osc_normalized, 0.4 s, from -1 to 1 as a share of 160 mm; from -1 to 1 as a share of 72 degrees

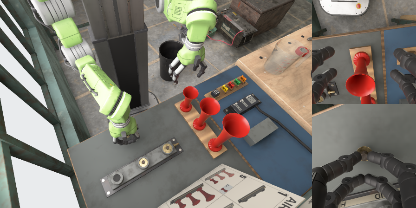R 403 -119 41, 5 0 -100, 14 99 0, 6, tips 18 -10 146, 18 12 146, -18 6 143, -18 -5 143. L 278 177 163, 0 0 -100, 0 100 0, 85, tips 18 50 147, 18 -50 147, -18 -50 147, -18 50 147. Base. Camera 658 -114 715, -46 20 -86, 36 93 3

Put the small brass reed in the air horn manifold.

[0.391, -0.193, 0.202, -0.004, 0.004, -0.007, 1.00, 0.000, 0.000, 0.000, 0.000, 0.000, 0.000, 0.000, 0.000, 0.000, 0.000, 0.000, 0.000, 0.000, -0.001, 0.000, 0.000, 0.000, 0.000, -0.34, 0.000, 0.000, 0.000, 0.000, 0.000, 0.000, 0.000, 0.000, 0.000, 0.000, 0.000, 0.000, 0.000, 0.000, 0.000]
